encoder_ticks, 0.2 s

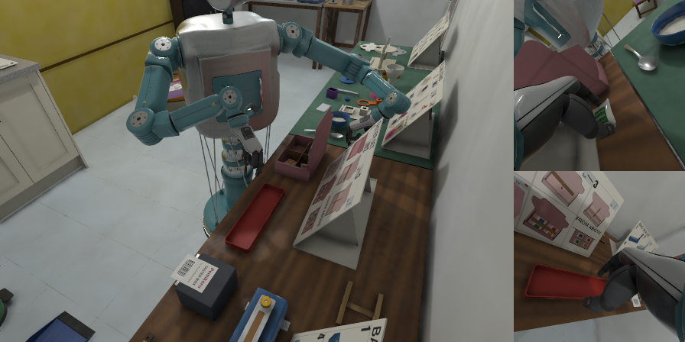R joints 67 27 -69 118 30 -95 62, 485 -72 166, 7 -8 -99, 98 19 6, 34, tips 15 13 124, 15 80 125, 6 44 74. L joints 47 59 -42 78 101 -102 -114, 401 394 79, 4 -1 -100, 58 82 2, 25, tips 15 -17 125, 15 -70 125, 7 -44 70. Torso joints 331. Base. Camera 1178 -295 772, -72 25 -65, 35 94 -2
2815,2360,1261,3387,2393,966,2752,34,15,13,124,15,80,125,6,44,74,2583,2721,1573,2936,3193,887,754,25,15,-17,125,15,-70,125,7,-44,70,331,0,0,2048

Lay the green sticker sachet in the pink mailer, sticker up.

2815,2361,1260,3385,2392,968,2752,34,15,13,124,15,80,125,6,44,74,2615,2779,1594,3030,3260,890,840,10,15,-19,124,15,-67,125,7,-44,70,331,0,0,2048
